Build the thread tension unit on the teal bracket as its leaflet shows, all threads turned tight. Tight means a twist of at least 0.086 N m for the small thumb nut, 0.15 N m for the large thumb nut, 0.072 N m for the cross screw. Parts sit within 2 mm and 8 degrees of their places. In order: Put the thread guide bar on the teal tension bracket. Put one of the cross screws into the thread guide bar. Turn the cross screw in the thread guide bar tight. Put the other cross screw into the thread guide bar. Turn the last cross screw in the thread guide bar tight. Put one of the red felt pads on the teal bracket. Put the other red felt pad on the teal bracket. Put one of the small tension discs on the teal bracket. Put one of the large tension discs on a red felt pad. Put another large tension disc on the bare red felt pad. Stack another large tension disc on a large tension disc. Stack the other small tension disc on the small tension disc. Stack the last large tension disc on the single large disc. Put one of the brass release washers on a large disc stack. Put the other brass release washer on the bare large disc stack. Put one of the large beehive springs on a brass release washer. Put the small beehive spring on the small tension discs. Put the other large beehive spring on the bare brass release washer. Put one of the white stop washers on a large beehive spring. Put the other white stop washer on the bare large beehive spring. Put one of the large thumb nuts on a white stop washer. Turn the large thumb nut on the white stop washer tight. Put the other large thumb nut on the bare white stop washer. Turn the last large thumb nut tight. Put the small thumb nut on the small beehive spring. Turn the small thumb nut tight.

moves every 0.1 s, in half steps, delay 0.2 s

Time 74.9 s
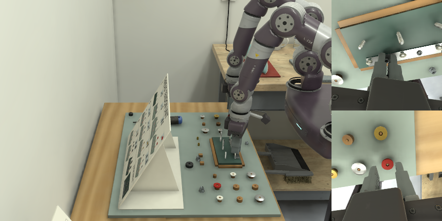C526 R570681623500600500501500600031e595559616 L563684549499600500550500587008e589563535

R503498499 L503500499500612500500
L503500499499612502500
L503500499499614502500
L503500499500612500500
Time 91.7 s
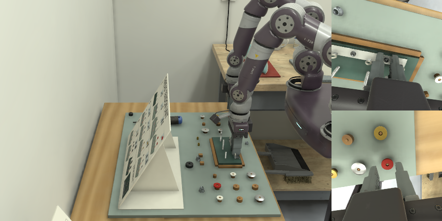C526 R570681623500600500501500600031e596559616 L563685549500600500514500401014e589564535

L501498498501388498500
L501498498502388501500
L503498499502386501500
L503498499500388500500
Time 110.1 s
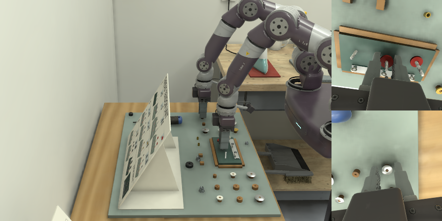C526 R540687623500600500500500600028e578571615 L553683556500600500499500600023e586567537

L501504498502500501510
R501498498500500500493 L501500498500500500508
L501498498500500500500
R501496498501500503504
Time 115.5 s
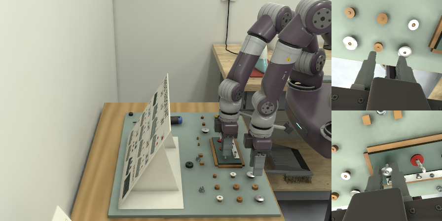C526 R552681542500600500500500600019e588570569 L571676508500600500500500600038e598554509

R502512501
R502516501
R502516501
R502512501
R502508501
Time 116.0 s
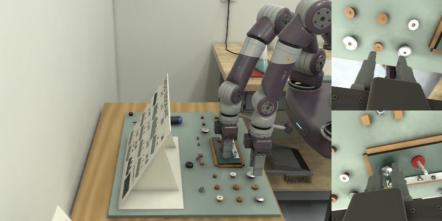C526 R552683542500600500500500600019e588572568 L571676508500600500500500600038e598554509

R502504501
R502502501500500500510
R501500503500500500508
hold
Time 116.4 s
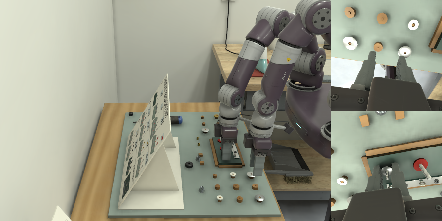C526 R552685542500600500500500600019e587573568 L571676508500600500500500600038e598554509

hold
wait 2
R502492501
R502482501
R502464504
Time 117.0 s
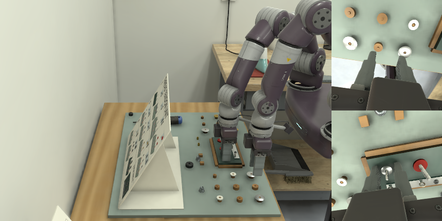C526 R552685542500600500500500600027e587573568 L571676508500600500500500600038e598554509

R501448510500500500511 L502500504
R494444536 L502504513
R487450563 L501508524
R481476585 L500514538
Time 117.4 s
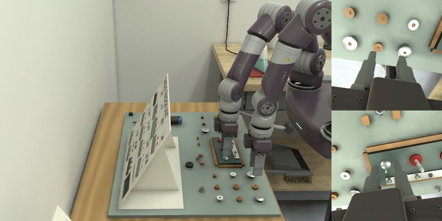C526 R552679543500600500500500600035e589569570 L571676509500600500500500600038e598554509

R479504595 L501518545
R479518600 L499514539
R476520600 L499510528
R477520599 L502504513
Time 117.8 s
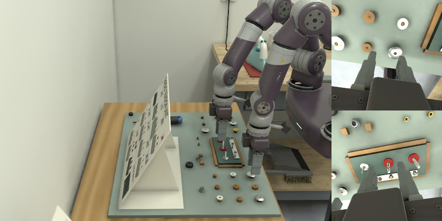C526 R548674561500600499500501600038e588563583 L571680516500600499500501600038e595557515

R480520598
R481518592
R482516583 L502498501
R486512562
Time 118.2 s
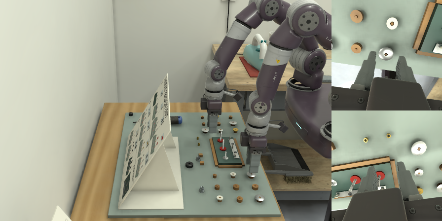C526 R543678579500600499500501600038e584565590 L571681519500600500500500600038e594557516

R492508540
R497504520
R500500507
hold
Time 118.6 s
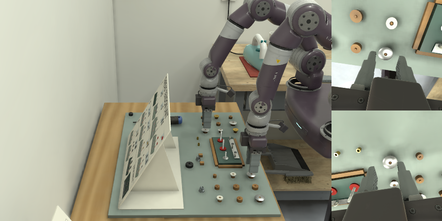C526 R540680593500600499500501600038e581566597 L571680519500600500500500600038e594557516

hold
hold
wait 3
R501514498
R501528498
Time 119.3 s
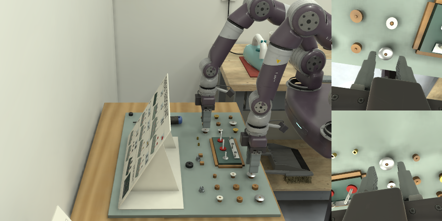C526 R540681594500600500500500600038e581567598 L571680519500600500500500600038e594557516

R502532501
R502524501
R502512501
hold
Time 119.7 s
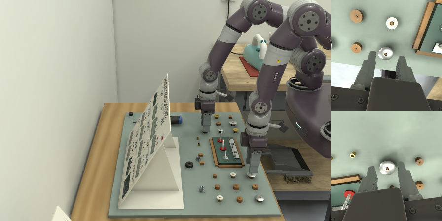C526 R540686593500600500500500600038e578570597 L571680519500600500500500600038e594557516

hold
R503498499500500500487
hold
hold
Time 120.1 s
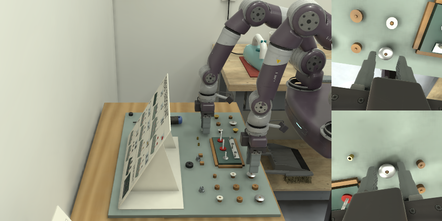C526 R540687594500600500500500600037e577571597 L571680519500600500500500600038e594557516

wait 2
R500498500499500502493
R500498500499500502504
R502498501500500500500
hold
